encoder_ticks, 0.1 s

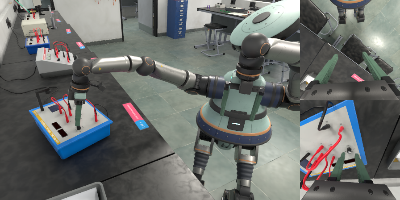R joints -45 134 21 30 -51 87 -158, 482 -635 138, 17 -18 -97, 80 61 3, 31. L joints 147 -14 -129 43 -18 105 -134, 409 -45 250, 0 0 -100, 0 100 0, 80. Torso joints 231. Camera 1028 -134 647, -81 -28 -52, -32 95 -1
1537,3572,2282,2387,1465,3036,249,31,3719,1885,578,2532,1847,3239,519,80,231

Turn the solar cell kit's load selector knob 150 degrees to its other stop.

1517,3561,2284,2397,1473,3021,251,31,3718,1885,578,2531,1847,3240,519,80,231
